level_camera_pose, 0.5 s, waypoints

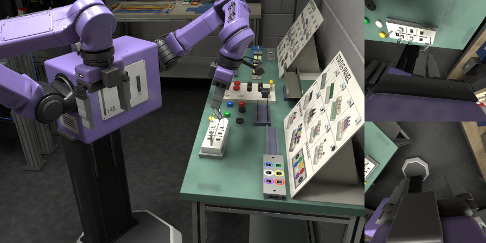R -185 391 745, 0 100 0, -67 0 -74, 94. L 79 496 987, -25 97 7, -27 0 -96, 10. Camera 672, -2 49 87, 100 4 0
R454598436500600500433500426094 L520624497475597507473500404010

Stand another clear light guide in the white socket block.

L527629510431571517476500403000
